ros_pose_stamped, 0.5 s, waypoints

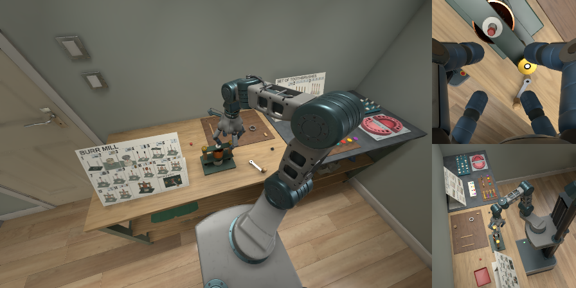R 448 -35 1038, 3 1 -100, 7 -100 -1, 66, tips 0 -42 158, 42 0 157, 0 43 157, -42 0 157. Base. Head -15 50. Camera 16 144 1561, 62 -17 -77, -26 -97 0
pose: {position: {x: 0.4484, y: -0.0353, z: 1.0382}, orientation: {x: -0.999, y: -0.034, z: -0.013, w: 0.005}}
gripper: {position: 0.0660}
thumb: {thumb_x: 0.0000, thumb_y: -0.0425, thumb_z: 0.1578}
index: {index_x: 0.0424, index_y: 0.0000, index_z: 0.1575}
middle: {middle_x: 0.0000, middle_y: 0.0425, middle_z: 0.1574}
ring: {ring_x: -0.0424, ring_y: 0.0000, ring_z: 0.1570}
base: {forward: 0.0000, left: 0.0000, turn_left: 0.000}
head: {pan: -0.264, tilt: 0.871}

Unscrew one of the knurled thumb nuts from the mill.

pose: {position: {x: 0.4691, y: 0.0820, z: 1.0405}, orientation: {x: -0.967, y: 0.255, z: 0.000, w: 0.000}}
gripper: {position: 0.0663}
thumb: {thumb_x: 0.0000, thumb_y: -0.0424, thumb_z: 0.1579}
index: {index_x: 0.0421, index_y: 0.0000, index_z: 0.1575}
middle: {middle_x: 0.0000, middle_y: 0.0428, middle_z: 0.1579}
ring: {ring_x: -0.0420, ring_y: 0.0000, ring_z: 0.1567}
base: {forward: 0.0001, left: 0.0000, turn_left: 0.000}
